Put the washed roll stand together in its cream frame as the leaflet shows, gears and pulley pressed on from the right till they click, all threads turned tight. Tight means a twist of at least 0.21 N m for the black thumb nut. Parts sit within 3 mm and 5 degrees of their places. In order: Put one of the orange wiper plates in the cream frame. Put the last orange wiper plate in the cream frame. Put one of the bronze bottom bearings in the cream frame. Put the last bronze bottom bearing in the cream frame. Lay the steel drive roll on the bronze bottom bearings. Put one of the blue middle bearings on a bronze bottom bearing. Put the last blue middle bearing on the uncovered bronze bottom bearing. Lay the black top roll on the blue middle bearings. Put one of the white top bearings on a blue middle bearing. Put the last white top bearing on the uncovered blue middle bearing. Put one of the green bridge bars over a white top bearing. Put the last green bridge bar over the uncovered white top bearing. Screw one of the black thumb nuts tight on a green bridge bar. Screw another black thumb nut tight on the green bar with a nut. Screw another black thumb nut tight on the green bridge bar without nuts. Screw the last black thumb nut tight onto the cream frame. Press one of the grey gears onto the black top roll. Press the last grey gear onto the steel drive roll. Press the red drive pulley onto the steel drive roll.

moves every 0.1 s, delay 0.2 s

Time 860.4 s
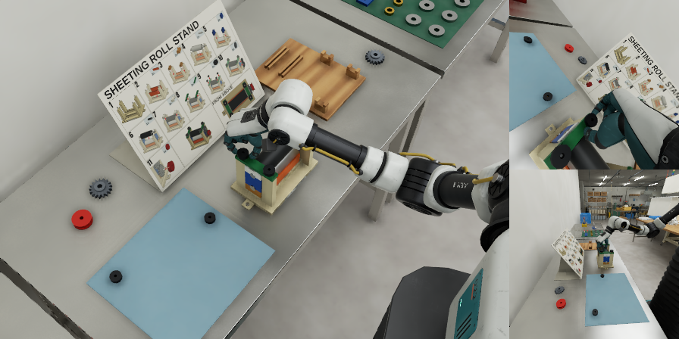C556 R491771449502600501401502512014t516527624i515570625m507544565r491541558l478541553e581738407

R500497499498450501500t501520494i503478493m500500497r500500497l500501498
R500497499498450500500t501519494i503477493m500500497r500500497l501500497
R500497498499457501500m500500497r500500497l501500498
R500497497499474501500t501517494i503479493m500500497r500500497l501501498
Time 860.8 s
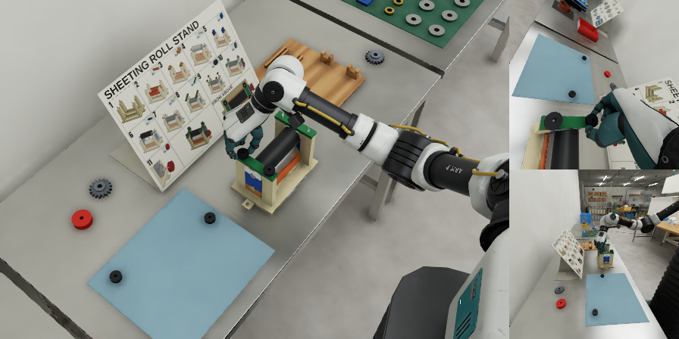C556 R491771449501600501416501446008t516532623i515567625m506543569r490541562l479540556e569728413

Rt501511497i502486496m500500497l500500498
R502497498500498500500t500507498i501492498m500500497r500501497l500500498
Rt501507498m500500497r500501497l500500498
R501497498i502491498l500501498
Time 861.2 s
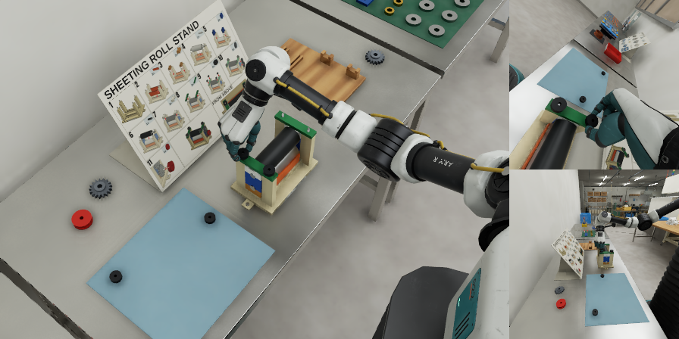C556 R491771449500600500431500428010t515530624i515567625m506543566r490541559l479540554e562723413

R501497498500501500500t501510497i502487497m500501498r500501498
R501498498500514500500t502514496i503484495l500501499
R501498498501532500500t502516495i503483494m500501499r500501499l500501499
R502497498501544500500t502519494i503481494
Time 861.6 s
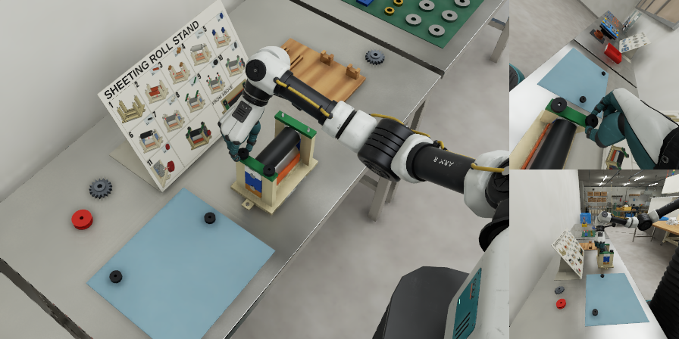C556 R490771449501600500427500432010t515530623i515566625m506544563r490542556l478541551e564725413

R502497498500548501500t503520493i502480493
R501497499500550501500
R500497499501551500500t505519494i503479493
R500497499501552500500
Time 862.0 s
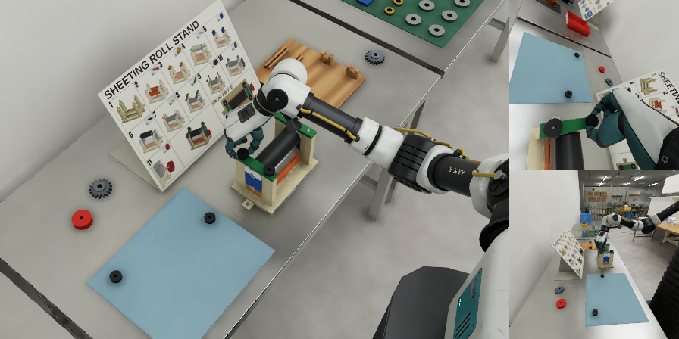C556 R491771448501600500401501489009t514531623i515566625m506545563r490542556l478542551e580735410

R500497499501554500500
R500497499501556500500t503518494i503481494
R500497499501557500500t503516495i503482495
R500497499502559500500i503483495
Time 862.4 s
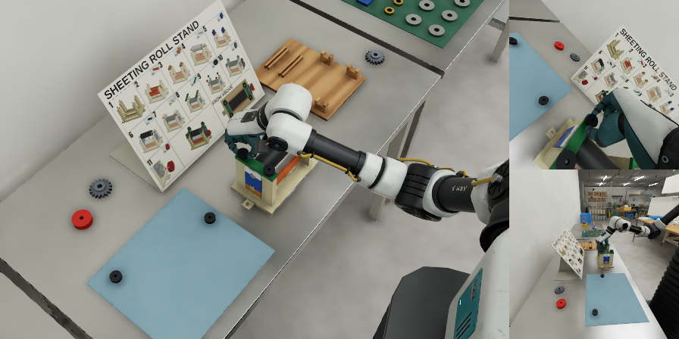C556 R491771448501600499419501559009t515531623i515566625m506545563r490542556l478542551e578743397

R501497500502560499500t502515495
R500497500501561499500t501514495i502485495
R500497500501561499500t501514496
R501497499501561499500t501511497i501491497
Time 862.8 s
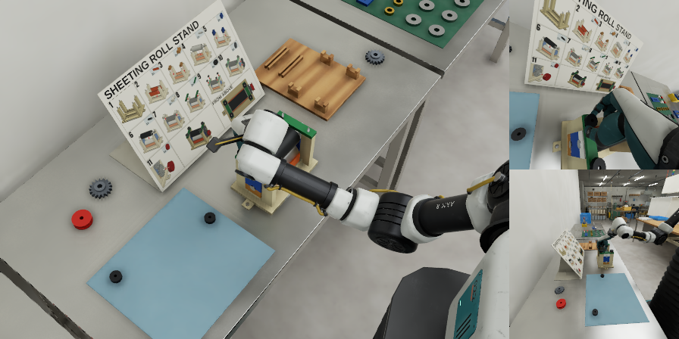C556 R491771448500600499489501599010t516530624i516565625m506545563r490542556l478542551e561744384

R501497499501557499500t501506499i500495499
R501497499501552499500t501501500i500500501
R501497499501545499500t501499500i500502500
R501497499500520500500t501498500i500503500
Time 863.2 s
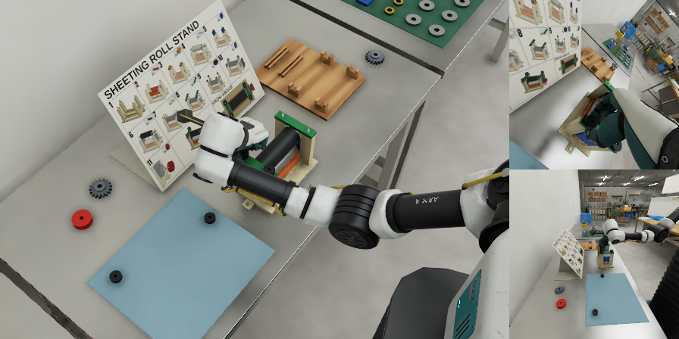C556 R490771448500600500563500578012t515528624i515565625m506545563r490542556l478542551e542731384

R501498499500487500500
R502499498500462500500i500501500
R502499498500450500500
R501498498500444500500t500501499
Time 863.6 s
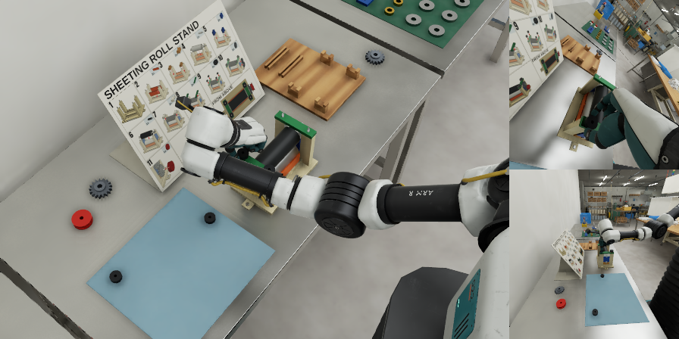C556 R491771449500600500560500580016t515526624i515568625m506545563r490542556l478542551e543732384

R501498499500440500500
R500498499500440500500
R500498499500439501500t500499500i500501500m500499504r500498502l500499501
R500498499500439501500t500498501m500499505r500497503
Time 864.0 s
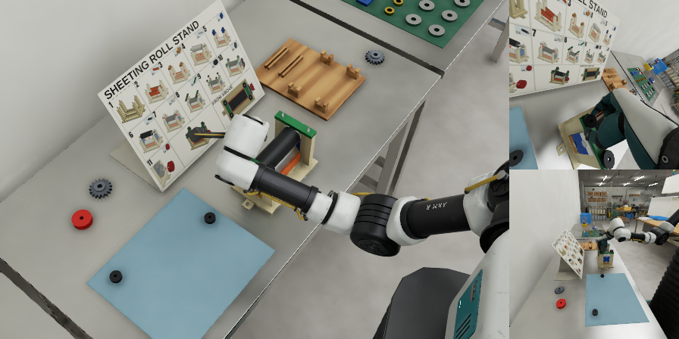C556 R491771448501600500484500599015t516526623i515568625m506545563r490542556l478542551e562744385

R500498499499441501500m500499505r500498503l500499501
R500498498499442501500l500500501
R500498498499445501500m500500503r500500502l500500502
R500498499499447501500t500501500m500500505r500500505l501499505
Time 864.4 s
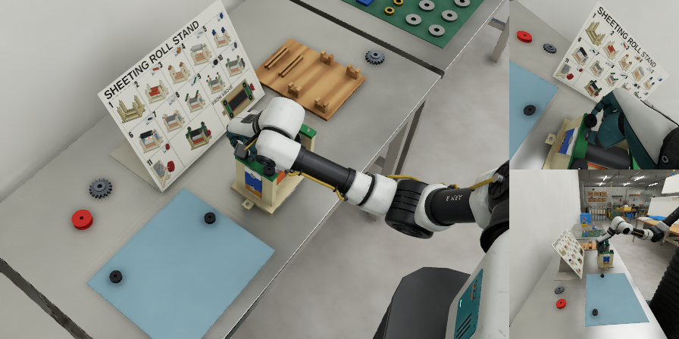C556 R491771449502600501416501555017t516524624i515569625m506543568r490540559l478540552e578743398

R500498499498448501500m500500505r500500507l501498507
R500497499498448501500t500508499i501493499m500500502r500501504l501499504
R500497499498450500500t501515496i502485496m500501498r500501499l500501500
R500497499499451500500t502521493i503478493m500500497r500500497l501501497
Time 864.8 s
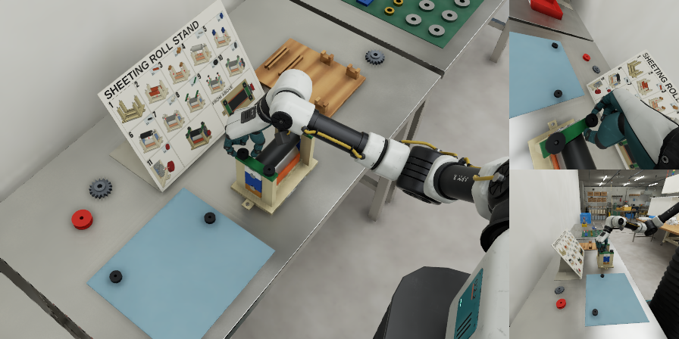C556 R491771449501600501401501485014t516527624i516569625m507543573r490540565l479539559e580734410

R500497498499453500500t501517494m500500497r500500497
R500497498499478501500t501513496i502483495m500500497r500500497l501501498
R501497498499514501500t500506499i501490498m500500497r500500497l500500498
R502497498500540500500i500493498m500500497r500500497l500500498
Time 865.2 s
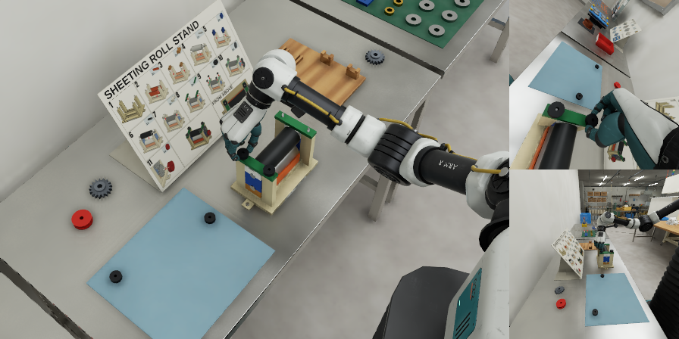C556 R490771449501600500424501435009t516530623i516566625m507543569r490540562l479540556e565726413

R502497498500548500500m500500497r500500497l500500498
R501497499500550500500t502510497i501489497m500500497l500501498
R500498499501551501500t503511497i502485496m500500497r499501498l500501498
R500497499501552501500t503513496i503483495m500501498
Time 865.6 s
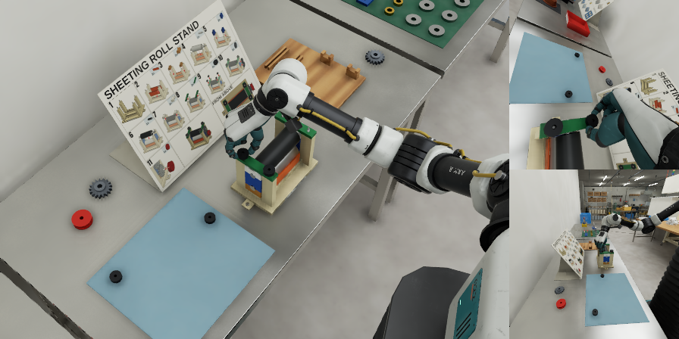C556 R491771448501600499401501489009t514531623i515568625m507543565r491540558l479541553e580734410

R500497499501554500500t502511497i502486496r500501499l500501499
R500497499501555500500t502513496i502484495m500501499r500501499
R500497499501558500500t502517494i502481494
R500498499501559500500t502518494i503480494r500501499
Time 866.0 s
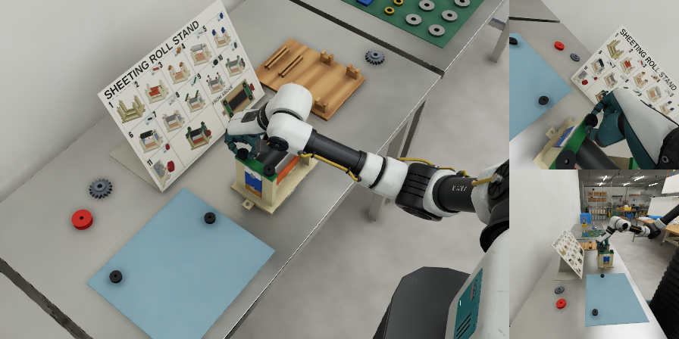C556 R491771448500600499419501559010t515531624i516566625m507544563r490541557l478542551e578744397

R500497499501560499500t501516495i502483495r500501499
R500497499501560499500t502518494i503482494
R501497500501560499500t501510497i501490497
R501497500501560499500t500501500i500499500
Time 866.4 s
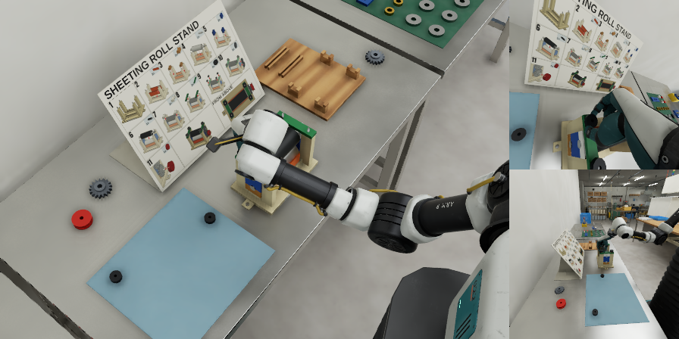C556 R491771448500600499489501599010t515530624i516565625m507545563r490542556l478542551e561744384

R501497500501539499500t500499500i499502500r500499500
R501497499501496499500t501499500i500503500
R502498499500459499500
R503498499500442500500i500501500
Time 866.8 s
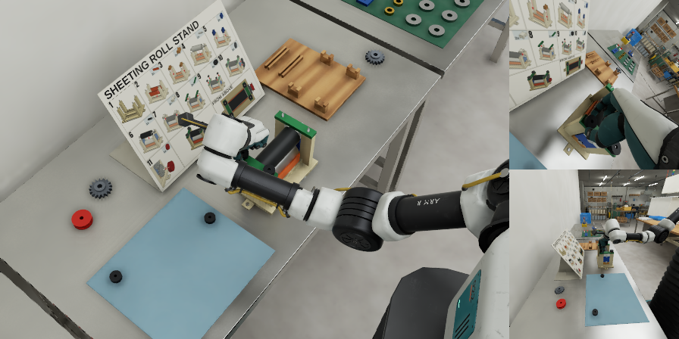C556 R490771448500600500535500594014t514527624i516567625m507545563r490542556l478542551e550737383

R502498499500439500500i500499500
R501498499500439500500i500499500
R499498498500440501500
R499498498499440501500
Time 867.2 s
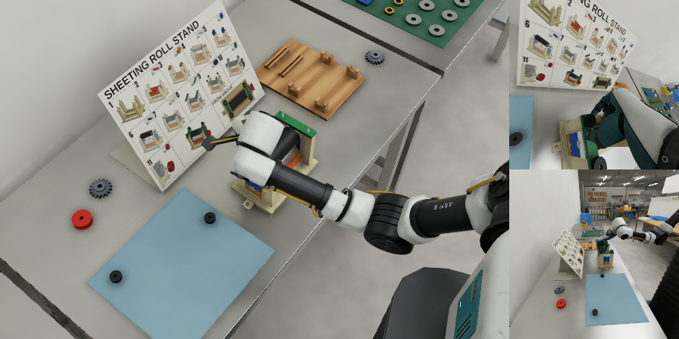C556 R491771449502600500457501590014t516527624i516567625m507545563r490541556l478542551e568745388

R499498498499442501500
R499498498499444501500
R500497497499446501500
R500497498499447501500
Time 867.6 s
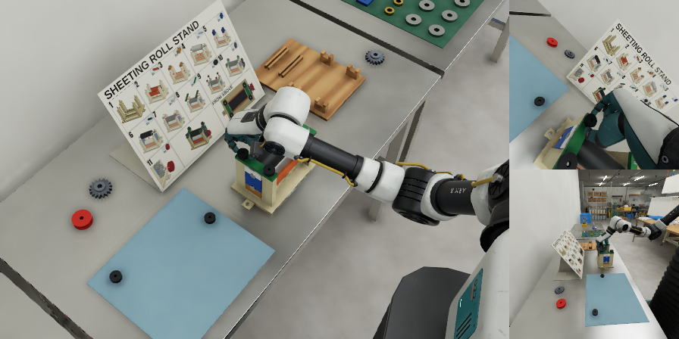C556 R491771449502600501405502532014t516527624i516568625m507545563r490541556l478542551e581740403

R500497498499448501500i500498500
R500497498499450501500
R500497498499451501500i500497500
R500497498499455501500i501497499
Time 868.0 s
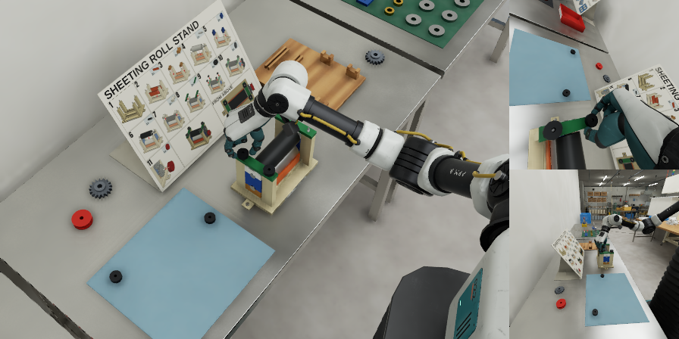C556 R491771449502600501407502462014t516527624i516569625m507545563r490541556l478542551e575731412

R500497497499471501500
Ri501497499
Ri500497499
R502497499500500500500
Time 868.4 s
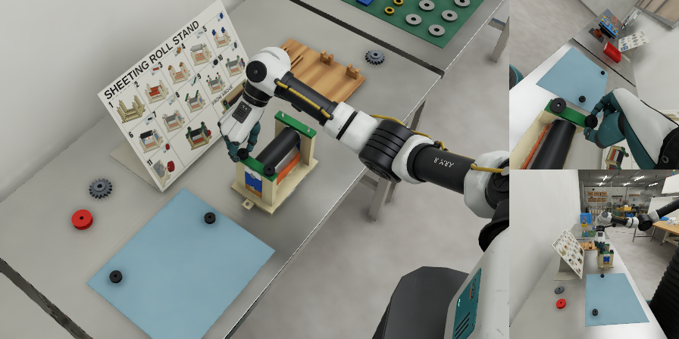C556 R490771448500600500431500428014t516527624i516567625m507545563r490541556l478542551e562724413

Rt499501499
Rt499500500i500498500
Rt500499500
R501498498t499499501i499501501m500499503r500500502l500499502
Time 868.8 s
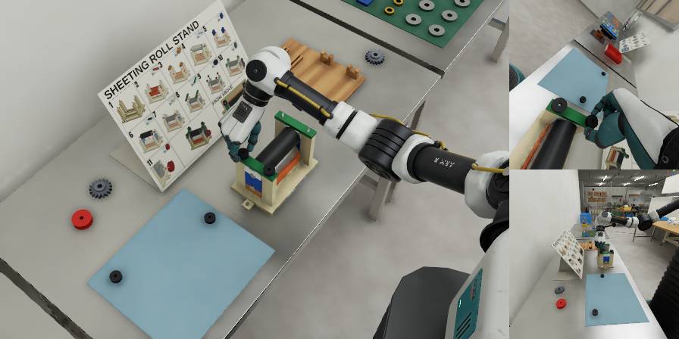C556 R491771448500600500431500428015t516527624i516568625m507545563r490541556l478542551e562723413

Rt499503500i499502500m500499512r500499510l501497508
Rt500504500
Rt500505500
Rt501505499i501494499m499500501
R501498498t501513496i502485497m500500497r500500498l500501498
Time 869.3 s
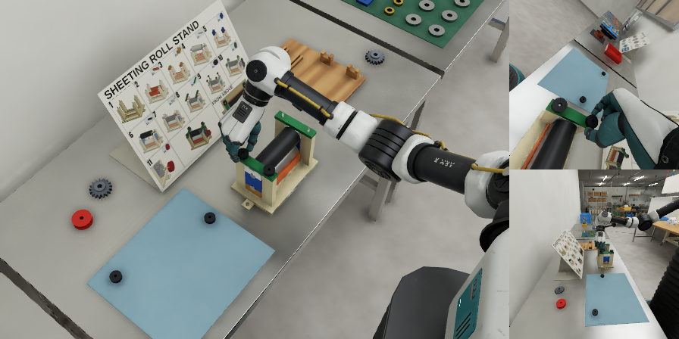C556 R491771448500600500431500428013t515528624i515570625m507543574r490540565l479539559e562724413

Rr500500497l500500497
R501498498500504500500m500500497
R501498498500509500500t501510497i501490498m500500497r500500497l501500498
R501498498500517500500t501511497m500500497r500500497l501501498
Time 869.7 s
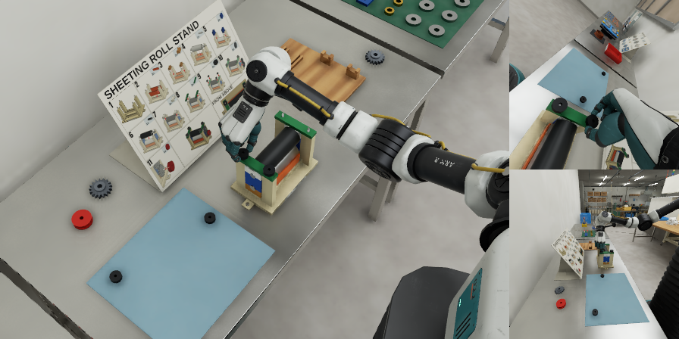C556 R491771448500600500431500428011t515530624i515567625m507543571r490540563l479539557e563724413

R501498498500524500500m500500497l501501498
R501498498500529500500m500500497r500500497l500500498
R501498498500530500500
R500498499501530500500t502512497i501489497m500500497r500501497l500500498
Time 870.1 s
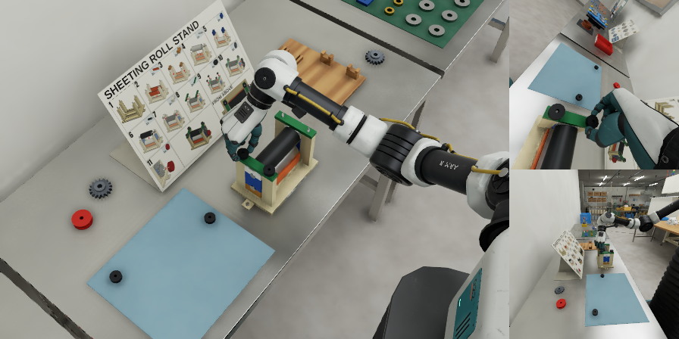C556 R491771448501600500414500448011t514529624i515567625m507543567r490540560l479540554e573729413

R500498499501530500500t503510497i501490497
R500498499500530500500m500501498
R500498499500530500500t502511497r499501499l500501499
R500498499501530500500i501489497m500501499r499501499
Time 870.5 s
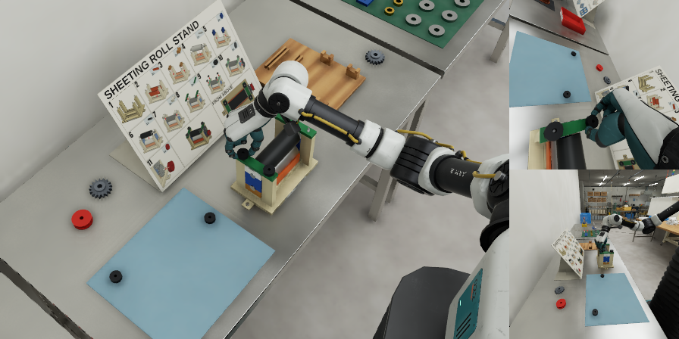C556 R491771448501600500401501488011t515530624i515567625m507543564r491541557l479540552e581735410

R500498498501530500500t501512497m500501499
R500498499501530500500i502488497r500501499l500501499
R500498499500530500500t501513497
R501498499500530500500i502487497r500501499
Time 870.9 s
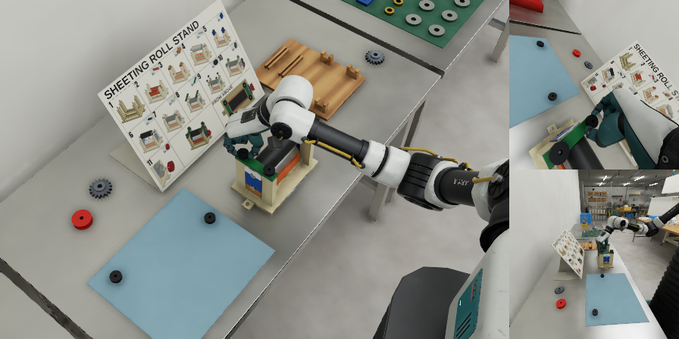C556 R491771448500600500404500529011t516530624i515567625m507545563r490542557l479541551e581741403

R501498499501530500500
R500498499501530499500t502514496i501486496
R500498500501530499500
R500498500501529500500t502515496i502485496
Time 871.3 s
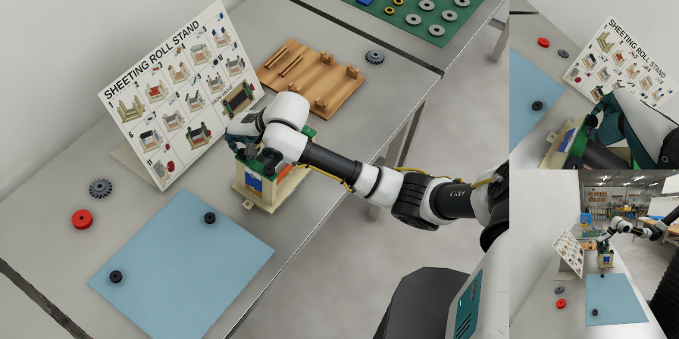C556 R490771448500600500425500566011t515530624i516567625m507545563r490543556l478542551e576745394

R501498500501529500500t502516495
R501498500500530500500i502485496
R501498500500530499500t502517494i502484495
R501498499501530499500
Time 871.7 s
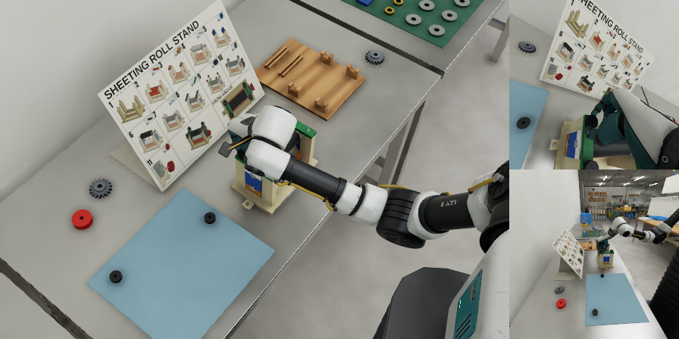C556 R490771448500600500457500590011t516530624i516566625m507545563r490543556l478542551e567745387

R501498499501530499500
R501498499500530500500t501511497i501492498
R501498500500530500500
R501498500501530500500
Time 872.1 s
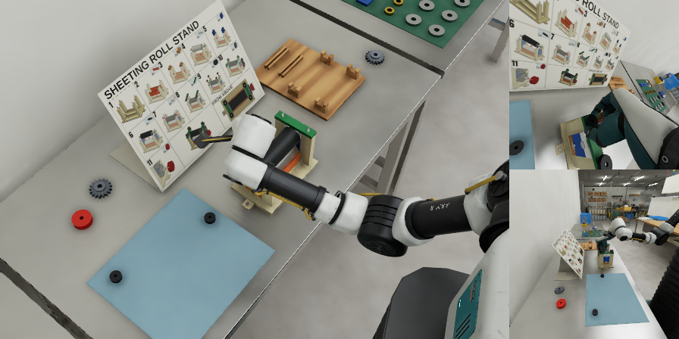C556 R490771448501600500498500600011t516529624i516566625m507545563r490543556l478542551e557742383

R501498500501530500500t502513497i501491498
R501498500500529500500t502516496i501488497
R501498500500529500500t503519495i502486496
R501498500500523500500t504521493i502484495
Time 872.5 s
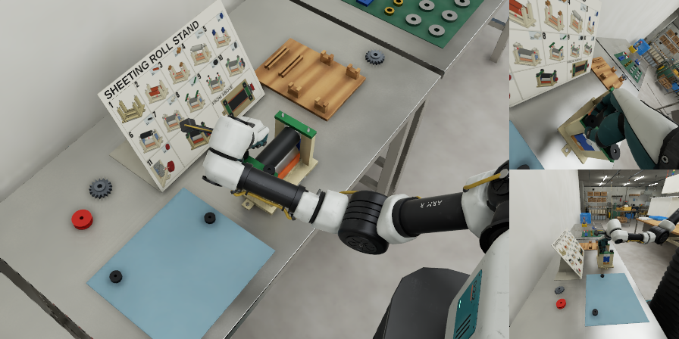C556 R490771448500600500539500592012t515529624i516565625m507545563r490543556l478542551e547735383

Rt505524492i503482494
R501498499500503500500t505526490i503480492
hold
hold
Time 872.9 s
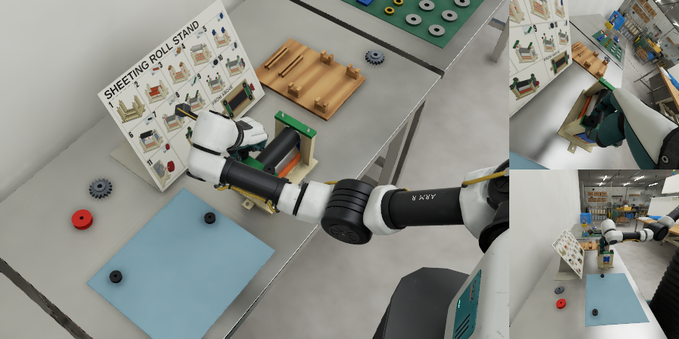C556 R490771448500600500561500579011t514529624i516565625m507545563r490543556l478542551e542731384

Rt503518494i501486495
Rt501505499i500496499
Rt500499500i500501500
Rt500497500i501503500
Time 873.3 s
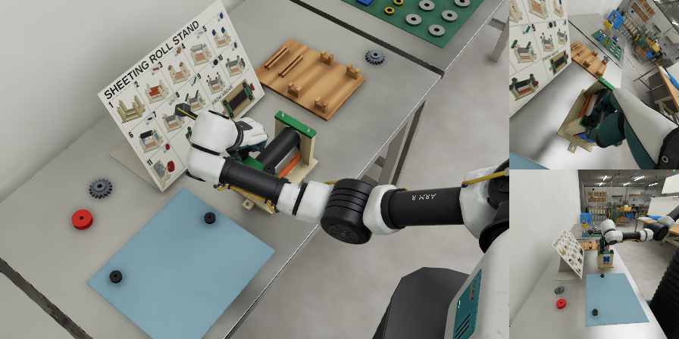C556 R490771448500600500562499579011t514529624i515565624m507545563r490543556l478542551e542731384

R501498499t501497500i501504500
Rt500498500
R501498499500495500500t500499500i500500501
R501499498500477500500i500499500
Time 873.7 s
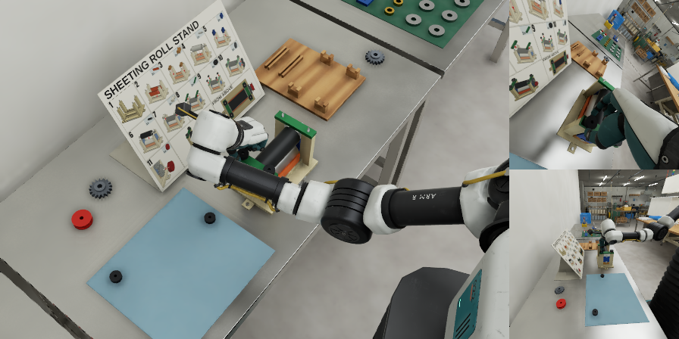C556 R491771449500600500561500579017t514525624i516569625m507545563r490543556l478542551e542731384

R502499498500458500500t500498500i499500500m500499504r500499504l500499503
R502499498500448500500m500499506
R502497499500447500500i499502500m500500506r500497504l501498506
R501498498500447500500m500500506r500499505l500499503
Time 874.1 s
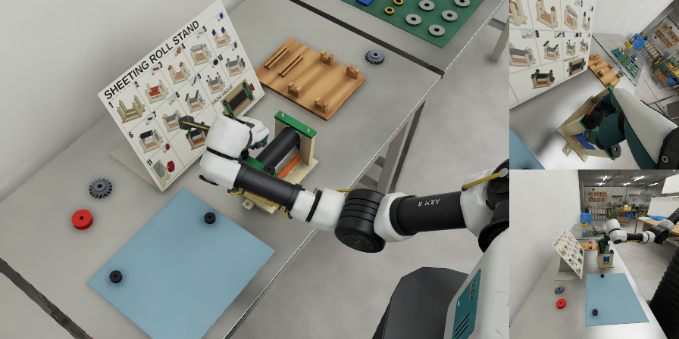C556 R491771449501600500518500598018t514523624i516569625m507544566r490542559l478541553e554740383

R500498499500446500500t501500500m500499505r500499505l500500503
R500499499499446501500r500500504l500500502
R500498499499447501500
R500498498499447501500m500500501r500500502l500500502
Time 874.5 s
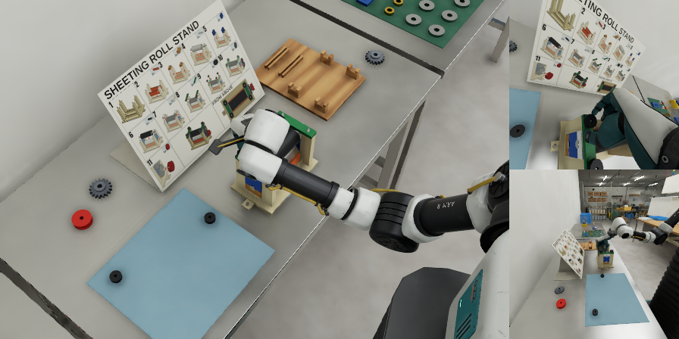C556 R491771449501600500446500584019t515523624i515570625m507543573r490540564l478540557e571745390

R500498498499447501500r500500501
R500498499499448500500l501500501
R501498499499448500500
R500498499499449501500
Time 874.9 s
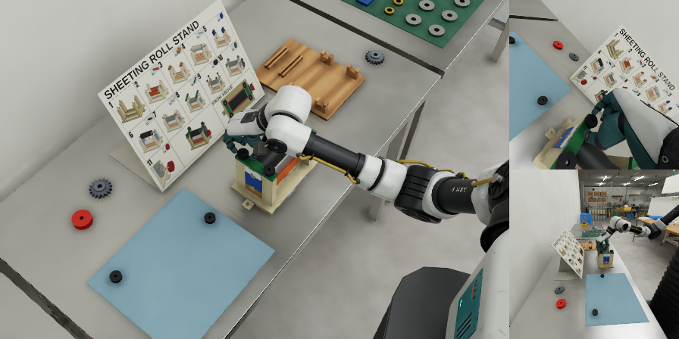C556 R491771448501600501404501526019t515523624i515570625m507543573r490540566l478540559e581740404

R500497500499451501500l500499500
R500497499499467501500
R500497499499485501500
R501498498499497500500
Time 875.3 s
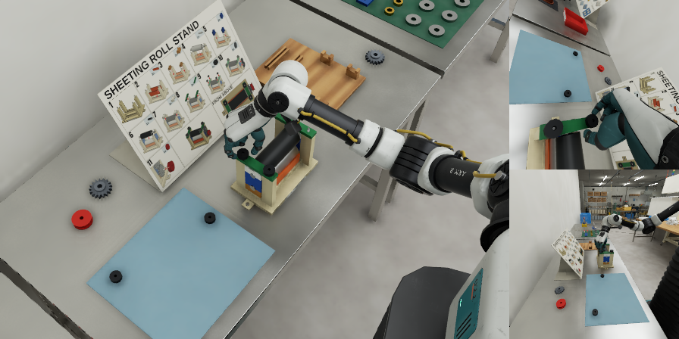C556 R491771448500600501406501465019t515523624i515570625m507543573r490540566l479539559e576731412

hold
hold
hold
hold
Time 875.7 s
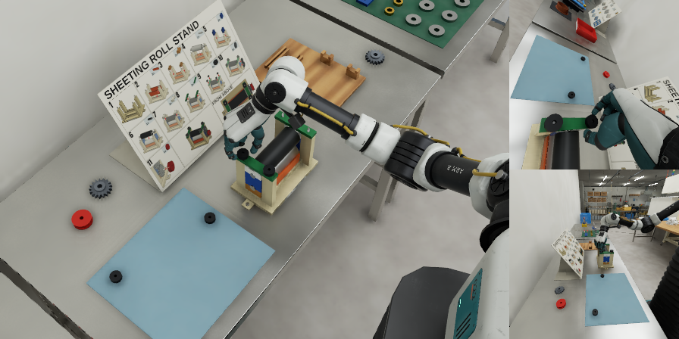C556 R491771448500600500407500462019t515523624i515570625m507543573r490540566l479539559e575731413

Rt500505500i500497500
hold
Ri500497500
Rt500504500i500499500
Ri500501500
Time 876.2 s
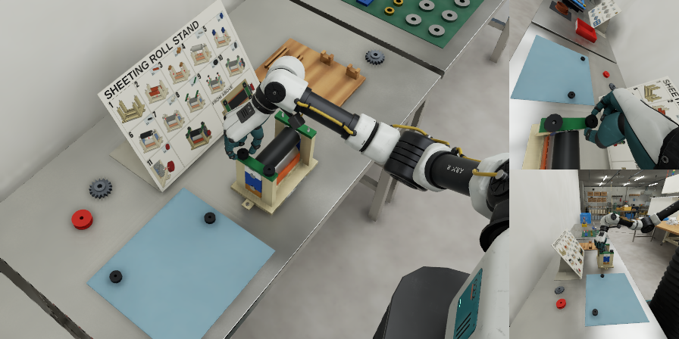C556 R491771448500600500407500462013t515527624i515569625m507543573r490540566l479539559e575731413

Rt500503499i500496499
Rt501511497i502488498m500500498r500500498l500501498
Rt501510497m500500497r500500497l501500497
R501498498500501500500t500511497m500500497r500500497l501501497
R501498498500506500500m500500497r500500497l501501498
R501498498500512500500t501511497m500500497r500500497l501501498
R501498498500520500500i500490497m500500497r500500497l500500498
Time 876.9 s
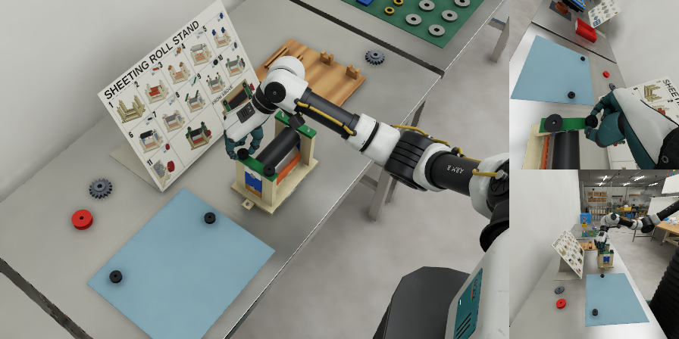C556 R491771448500600500407500463011t515529624i516567625m507543570r490540563l479540556e576731412

R501498498501526500500
R500498499501529500500m500500497r500501497l500500498
R500498499500530500500
R500498499500530500500m500500497r500501498l500501498
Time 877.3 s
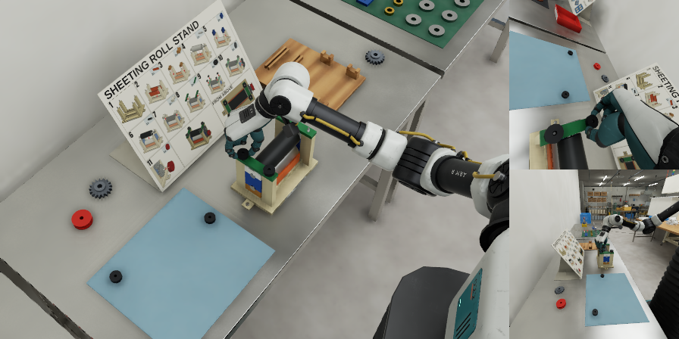C556 R491771448500600500400500492011t515530624i515567625m507543567r490540560l479540554e581736409

R500498499501530500500
R500498499501530500500i501489497m500501498r499501498
R500498499500530500500
R500498499500530500500t504510498m500502499r500501499l500501499
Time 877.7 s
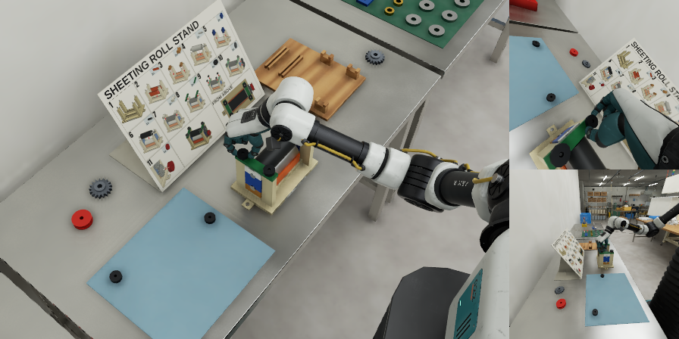C556 R491771448500600500406500533010t514530624i515567625m507543564r490541557l478541552e581741402

R500498498501530499500r500502499
R500498498501530499500t505513497i502488497
R500499499500530499500t505516495i502486496
R500498499500530500500t506518494i503483495
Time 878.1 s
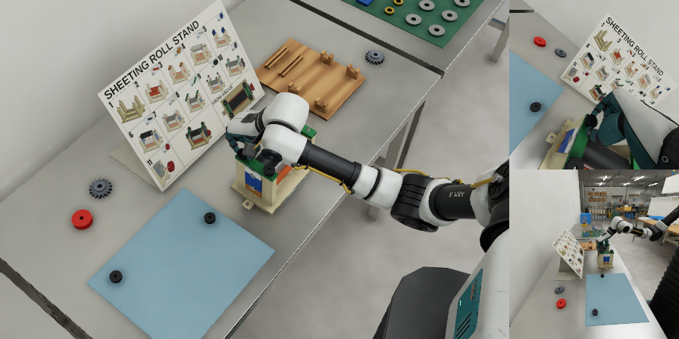C556 R491771448500600500427500569011t513530624i515566625m507545562r490543556l478542551e575745393

R500498499501530500500t506520493i502482494
R500498499501531500500t508523492i503479493
R500498499501530499500t509524491i503478492
R501498500500530499500
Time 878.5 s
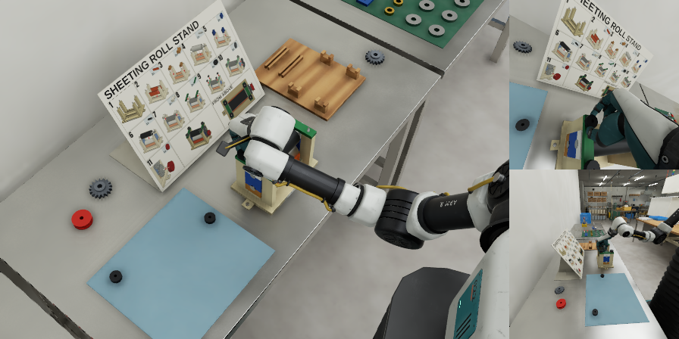C556 R490771448500600500461500592010t511530624i516565625m507546562r490543556l478542551e566745386

R501498500500529500500t511524491i501479492
R501498500500523500500
R501498499500516499500t514524491
R502498499500512499500
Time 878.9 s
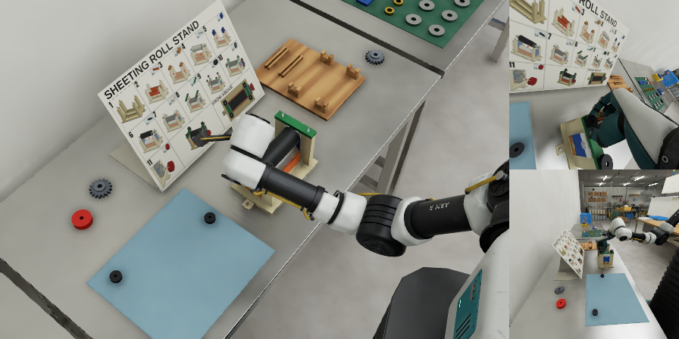C556 R490771448500600500500500600009t509530623i517564625m507546562r490543556l478542551e557742383

R502498499501510500500t516525491i502480493
R502498498501510500500
R501498498500497500500
Rt517525491
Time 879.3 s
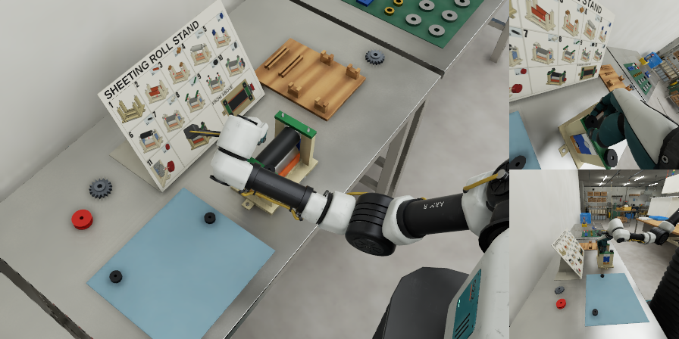C556 R490771449500600501516499599010t509530623i517564625m507546562r490543556l478542551e554740383

hold
R500498499
hold
Rt509514496i500489496
